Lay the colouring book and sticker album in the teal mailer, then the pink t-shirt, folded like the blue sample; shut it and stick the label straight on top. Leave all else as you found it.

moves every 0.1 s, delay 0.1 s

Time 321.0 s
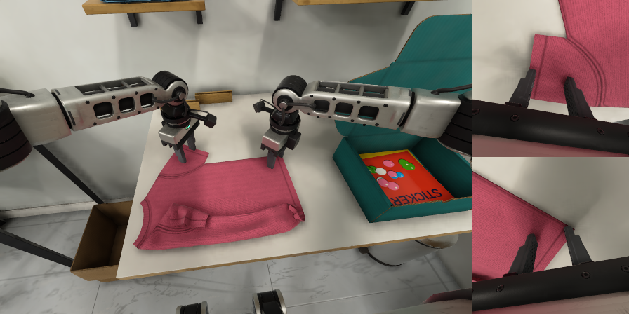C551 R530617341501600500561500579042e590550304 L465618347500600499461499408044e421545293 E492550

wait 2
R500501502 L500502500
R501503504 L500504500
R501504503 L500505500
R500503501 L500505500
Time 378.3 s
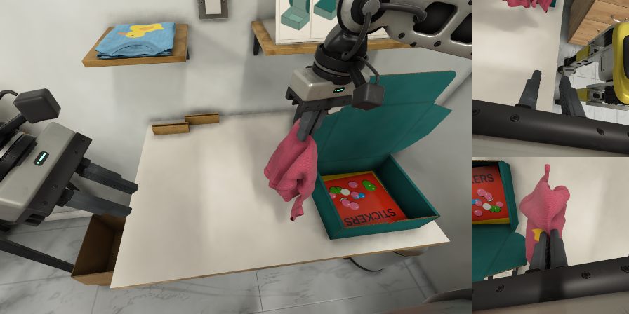C551 R535573320492600497406491466004e606527295 L462572285564577504506500400029e374544236 E492550

hold
hold
hold
hold
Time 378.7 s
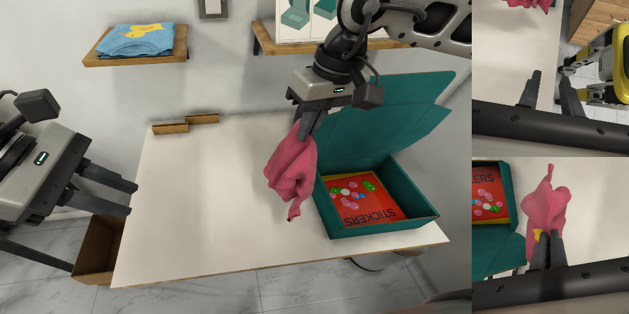C551 R535573320492600497406491466004e606527295 L462572285564577504506500400029e374544236 E492550

hold
R496499499500500501500 L496500501499498500500
R492497499 L492501501498497501500
R488496499499501502500 L488501502497495501500
R485496498 L486501503496494501503
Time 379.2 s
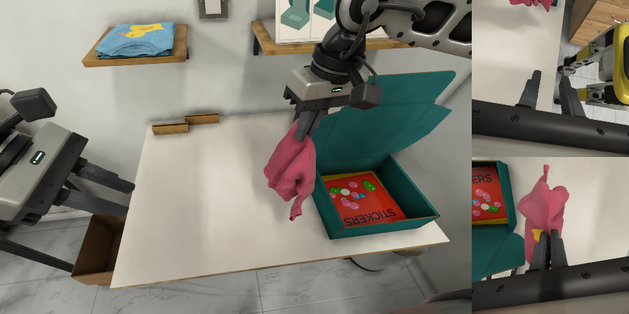C551 R533573320491600497406491466004e605527296 L460572285563577504509498400029e374543234 E492550

R482496497499501503500 L484501503495493501500
R480495498499502504500 L482502503494492501500
R478494497499502504500 L479502504493491501500
R475494496499502504500 L478502504493490502500
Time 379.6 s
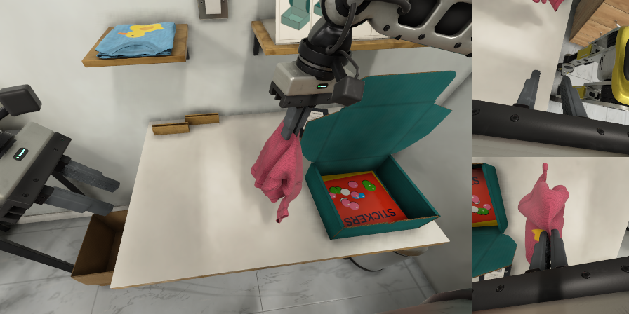C551 R526571319487599495406486469004e601527300 L453573286562578505519491402032e373540229 E492550

R474494497499502504500 L477502504493490502500
R474494497499502504500 L478503505493490502500
R474494496499502505500 L478503505493490502500
R473495496499502505500 L479503505492490502500
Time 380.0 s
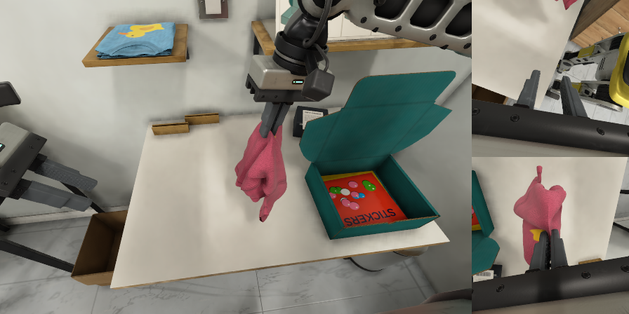C551 R514568317481598495406480472004e594526304 L443574289559580506535481408032e372536225 E492550

R473495496499502504500e484495508 L480503505492489502500
R473495496499502504500 L481503505493489502503
R474495496499502505500 L482503505493490502500
R474496496499502505500 L483504505493490502500
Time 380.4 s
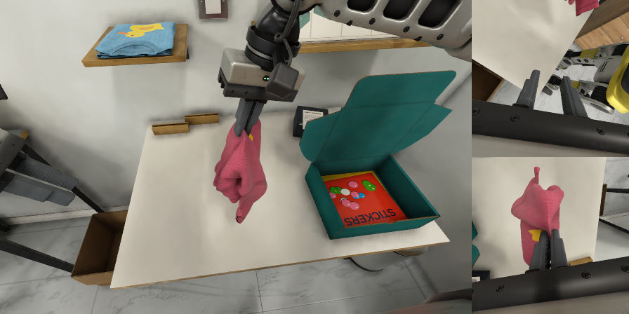C551 R502566315475597494407474476004e587525308 L434575291556583505550472418035e372535223 E492550

R474497497499502504500 L483504506493489502500
R473497496499502504500 L484504506493489502500
R473496496499502504500 L485503505493489501500
R474496496499501504500 L486503506494489501500
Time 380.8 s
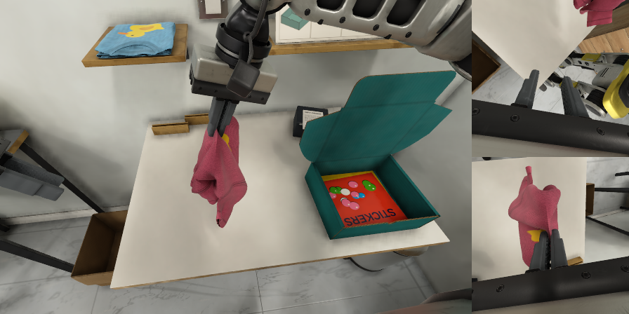C551 R491564314469595493408468479004e578525311 L427577293553585505563465431035e372535223 E492550

R474497495500501504500 L486504506494489501500
R473497495500501504500 L486505506494489501500
R473497496499502504500 L487505506494489502500
R474497496499502504500 L487505506494489502500
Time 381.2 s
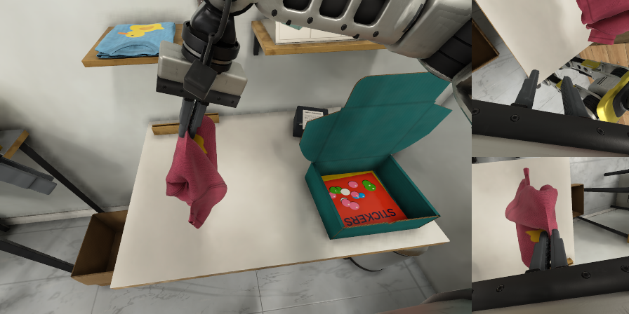C551 R479563312464593493409463481004e570525313 L420579296551586506574460446035e372535223 E492550

R474497495500501504500 L488504506494489501500
R474498495500501503500 L488505506494488501500
R474498495499502503500 L488505506494488501500
R474497494499502504500 L488505507494489501500
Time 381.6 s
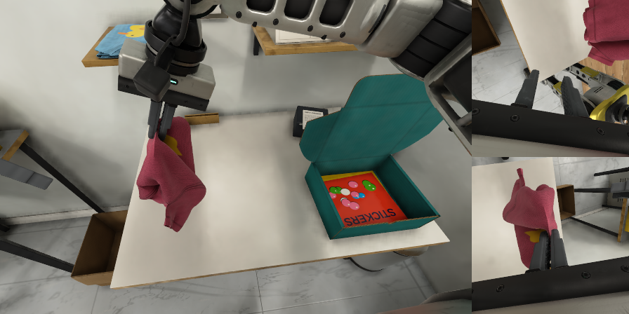C551 R465562309459591493411458484004e558525314 L414581299548588506584457467035e372537225 E492550

R474497494500501504500 L489505507494489502500
R474498495500501504500 L490506506494489502500
R474499495499502504500e480496498 L490506506494489501500
R474499495499502504500e480496498 L491505507495489501500e500501505
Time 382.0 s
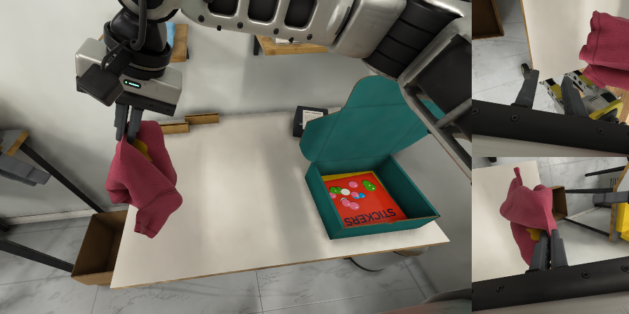C551 R455561307454589493413454486004e551525314 L410583301545589506588456483035e372538227 E492550

R477498495500501503500e482500498 L493504506495490501500e501501506
R480499495500501503500 L494504505495491501500e501503506
R482499496499501503500 L495506504496492501500e501504506
R485499497499501503500 L496504505497493501500e500501503
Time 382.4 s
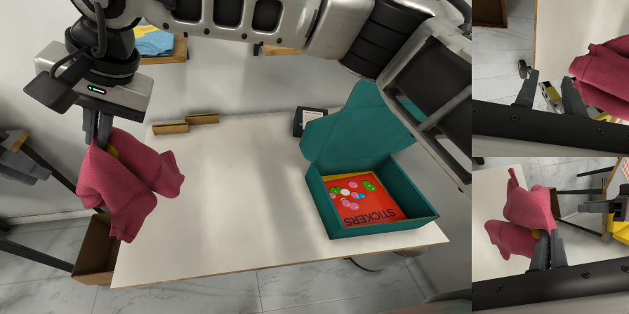C551 R445560305450586493414450488004e543524313 L406586304543590505590457501035e373540230 E492550

R488499497 L497503503497495501500e500500502
R491499498 L498501503498496500500
R495499499500500501500 L499501502
R498500500
